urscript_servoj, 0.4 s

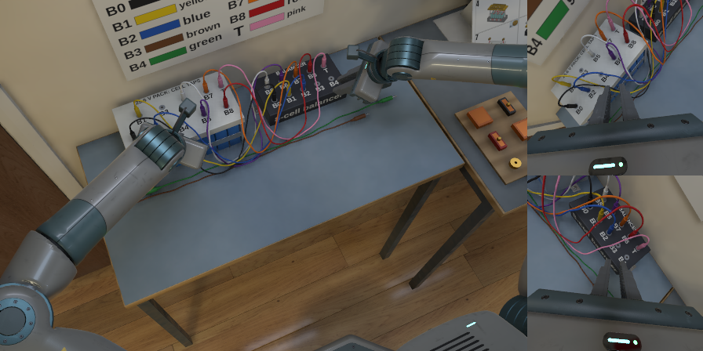R joints 117 44 -119 100 -92 51 12, 741 -234 92, 50 18 -85, 67 -70 24, 19. L joints 123 40 -118 105 -90 52 21, 713 170 150, 51 -23 -83, -65 -73 -20, 19. Torso joints 574. Base. Camera 120 213 1101, 42 -16 -89, -40 -92 -3
servoj([2.0420, 0.7613, -2.0729, 1.7515, -1.6131, 0.8880, 0.2056]) # right
rq_move(217) # right
servoj([2.1470, 0.6978, -2.0526, 1.8345, -1.5688, 0.9012, 0.3746]) # left
rq_move(217) # left
set_torso([0.574])
set_base([0.000, 0.000, 0.0000])

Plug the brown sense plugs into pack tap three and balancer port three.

servoj([2.0786, 0.5786, -2.1175, 1.5920, -1.3723, 1.2885, -0.2799]) # right
servoj([2.1461, 0.6790, -2.0993, 1.6167, -1.2951, 1.2704, -0.3092]) # left
set_base([0.000, 0.000, 0.0003])
